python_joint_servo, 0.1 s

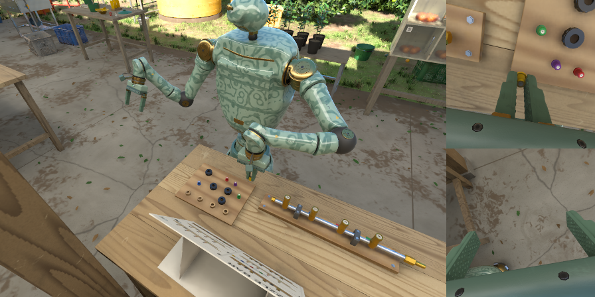R joints 23 19 44 118 132 165 77, 409 -502 142, 48 0 -88, 0 -100 0, 110. L joints 64 54 -66 118 110 -116 105, 421 243 96, 1 -1 -100, 11 -99 1, 11. Torso joints 312. Base. Camera 967 521 791, -59 -45 -67, -60 80 0
right.servo_j([0.398, 0.331, 0.767, 2.064, 2.305, 2.872, 1.336])
right.gripper.move(0.110)
left.servo_j([1.122, 0.940, -1.147, 2.066, 1.917, -2.033, 1.830])
left.gripper.move(0.011)
torso.move(0.312)
base.move(0.000, 0.000, 0.000)

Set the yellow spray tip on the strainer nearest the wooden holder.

left.servo_j([1.190, 1.050, -1.112, 2.073, 2.046, -2.068, 1.764])
left.gripper.move(0.008)
